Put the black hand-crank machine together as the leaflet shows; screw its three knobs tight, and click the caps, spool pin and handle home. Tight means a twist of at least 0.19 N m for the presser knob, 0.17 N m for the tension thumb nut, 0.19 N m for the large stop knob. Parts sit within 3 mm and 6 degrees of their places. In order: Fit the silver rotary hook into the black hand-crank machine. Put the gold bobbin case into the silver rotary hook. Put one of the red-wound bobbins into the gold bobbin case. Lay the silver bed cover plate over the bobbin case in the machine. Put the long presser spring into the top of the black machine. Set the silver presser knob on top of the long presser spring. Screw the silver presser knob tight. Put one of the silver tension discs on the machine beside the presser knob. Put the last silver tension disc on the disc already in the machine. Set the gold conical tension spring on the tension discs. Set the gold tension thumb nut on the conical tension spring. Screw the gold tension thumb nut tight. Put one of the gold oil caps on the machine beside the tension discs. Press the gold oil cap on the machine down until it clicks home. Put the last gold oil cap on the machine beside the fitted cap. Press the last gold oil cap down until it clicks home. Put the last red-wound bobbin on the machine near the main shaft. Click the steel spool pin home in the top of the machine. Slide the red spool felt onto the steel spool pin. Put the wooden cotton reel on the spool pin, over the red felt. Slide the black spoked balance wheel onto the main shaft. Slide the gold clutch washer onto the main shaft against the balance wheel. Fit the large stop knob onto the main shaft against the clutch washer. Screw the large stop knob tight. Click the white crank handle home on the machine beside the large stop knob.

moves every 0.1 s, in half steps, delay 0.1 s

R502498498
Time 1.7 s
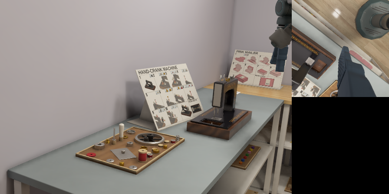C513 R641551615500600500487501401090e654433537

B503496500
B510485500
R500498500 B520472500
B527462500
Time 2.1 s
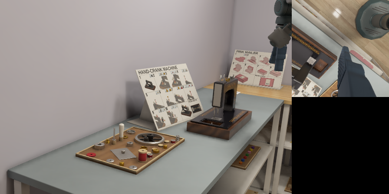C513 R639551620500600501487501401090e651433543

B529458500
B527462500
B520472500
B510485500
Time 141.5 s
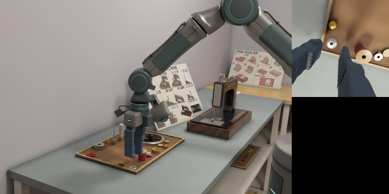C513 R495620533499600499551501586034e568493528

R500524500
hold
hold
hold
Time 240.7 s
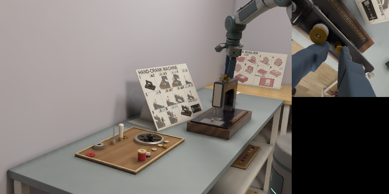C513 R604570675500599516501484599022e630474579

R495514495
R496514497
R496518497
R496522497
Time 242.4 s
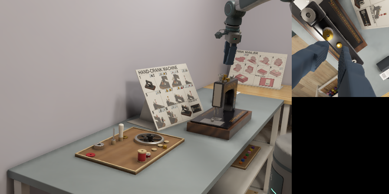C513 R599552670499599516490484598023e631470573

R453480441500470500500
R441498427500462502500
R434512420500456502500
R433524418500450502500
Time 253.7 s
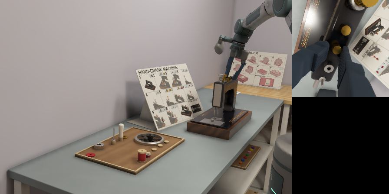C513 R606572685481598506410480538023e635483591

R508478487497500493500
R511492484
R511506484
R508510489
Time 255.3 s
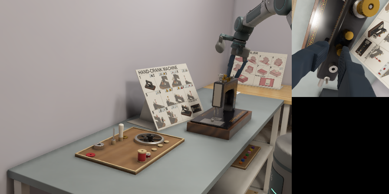C513 R608571682485599505409484539023e635482589

R497430491502494500500
R494420485502486502500
R489426480500480502500
R480438472500476500500
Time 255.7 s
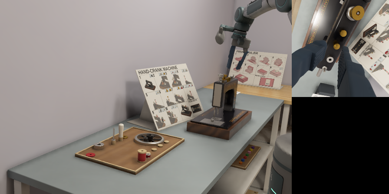C513 R606556680484599504406484530027e635478585

R475446465500476500500
R467458452500472502500
R459466444500468502500
R452476435500462502500
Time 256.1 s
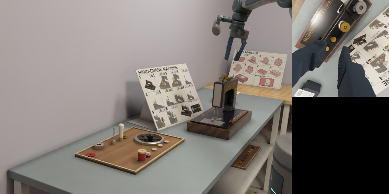C513 R599547671483599501402483511027e633474579

R447486428500456502500
R446496424500452502500
R442504421499448504500
R442510421497446504500
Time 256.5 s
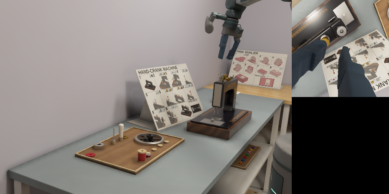C513 R587547656483598495404482476027e630469570

R446514424497446504500
R449518429497446504500
R451518431497446504500
R452520433498446502500
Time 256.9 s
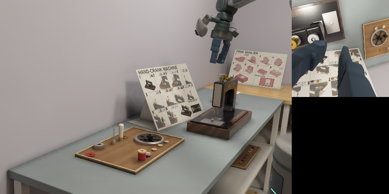C513 R577550643484598488419480445027e627468566

R454522434498446502500
R454524436498446502500
R456524436497446504500
R456526436497446504500
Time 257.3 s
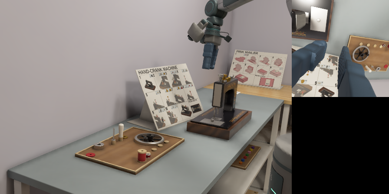C513 R566556628490598481451479416027e621467563

R458526438498446502500
R457528440498446502500
R459528440498446502500
R459530440496446501500
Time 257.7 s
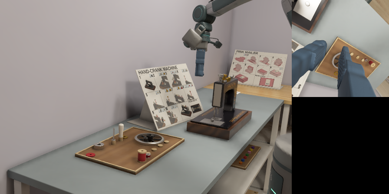C513 R556563615498597477488477403027e615469561

R459530440496446501500
R459532440498446502500
R459532440498446500500
R457534440498446500500
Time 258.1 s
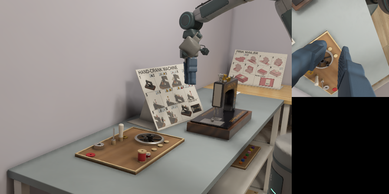C513 R547570603508597477526475407027e607471559

R457534440498446500500
R457536440498446500500
R458538438496448499500
R456540438496448499500
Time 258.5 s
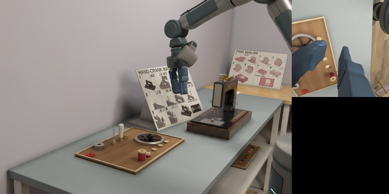C513 R538578591517596480560473425027e598475556

R454542438498446500500
R452546435498446500500
R450552433498446500500
R447558430498446500500
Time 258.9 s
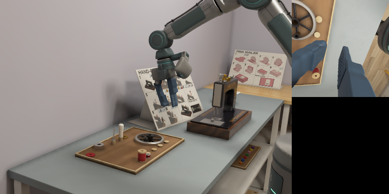C513 R527588577525596487584471454027e587481551

R443562426498448500500
R443568426500450500500
R445574428500456500500
R456572438500468500500
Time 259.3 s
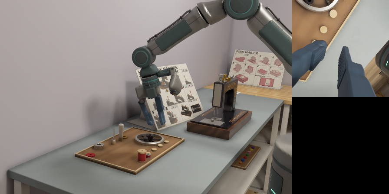C513 R515603562530595496595470488027e573490543

R465568454500482500500
R479562470500492502500
R488560484
R495548493
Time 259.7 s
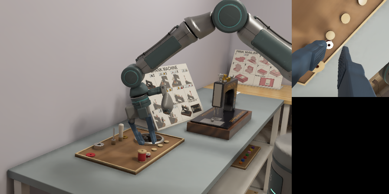C513 R510617555530595499595470496027e565500539

R500534498
R502514500
R502502500
hold
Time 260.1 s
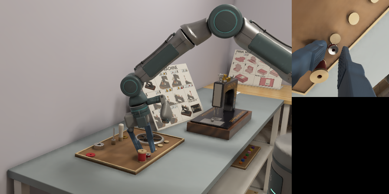C513 R509622555530595499595470496027e564502540

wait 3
R502498500
hold
hold
R506504499
R509512497
R509516497
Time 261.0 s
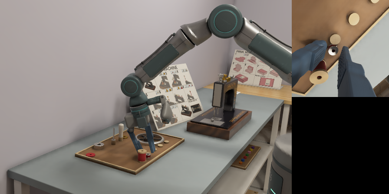C513 R510624555530595499595470496027e563502540

R505514497
R502510498
R500504500500500500496
R500502500
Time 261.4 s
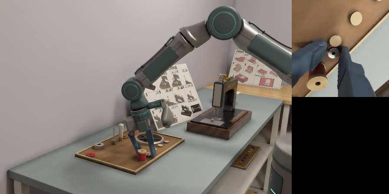C513 R510626555530595499595470496027e563504540

hold
hold
R502498498500500500494
hold
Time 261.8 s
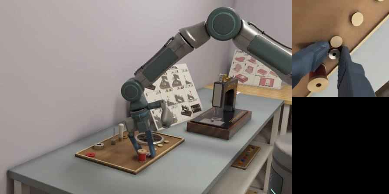C513 R510627555530595499595470496018e562504540

hold
hold
R502484500
R502468500
R502446500
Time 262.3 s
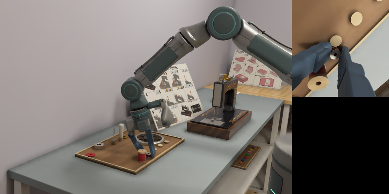C513 R510624555530595499595470496018e563503540

R504432501
R505420505
R511412510
R515412519
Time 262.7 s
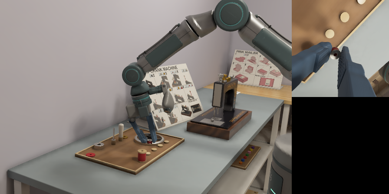C513 R511608556530595499595470496018e569494539

R522414526
R529420533
R536422540500502498500
R542426550
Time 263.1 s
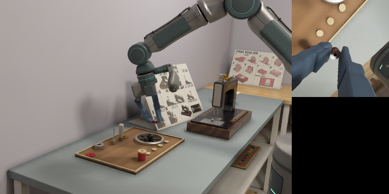C513 R516591563530595499595470496018e578485541

R547430557500502500500
R554434566500502500500
R559436573500504498500
R567438582500504498500
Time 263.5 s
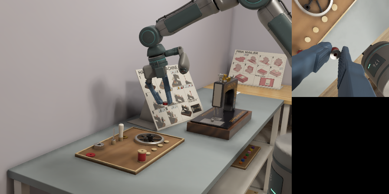C513 R527578577530595498595470494018e589477546

R572442589
R578446594500504500500
R578450594
R579456596502504498500
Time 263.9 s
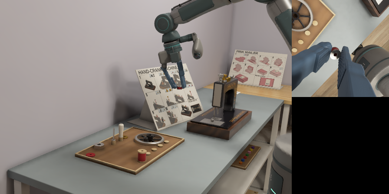C513 R543567596529596496595470492018e599472552

R579460598502504498500
R581464599502504498500
R583468599502504498500
R583472599
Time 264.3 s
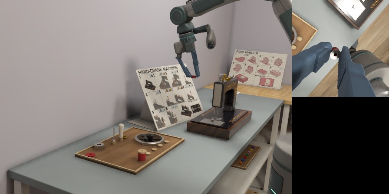C513 R559559618530595496595470488018e607471559

R581474601502504500500
R583476601
R583480601500504498500
R583484601
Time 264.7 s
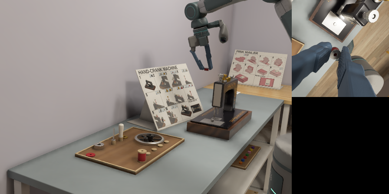C513 R576555639529595495594470486018e613473568

R582486603502502498500
R584488601502502500500
R584492601502504500500
R582498603
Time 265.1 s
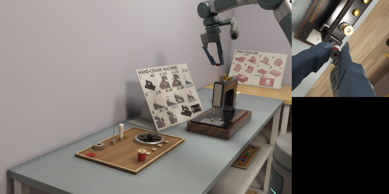C513 R591553659529596494594470484018e616478578

R582502603502502498500
R581508599
R576512592
R566520580
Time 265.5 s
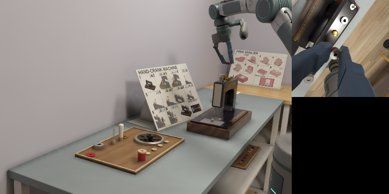C513 R610554683529595493594470483018e622493597

R556526568
R544536552
R533540536
R517536517
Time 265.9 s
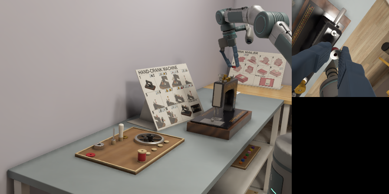C513 R619561694529595494594470483018e624504606

R507528505
R502514498
R503504496
hold
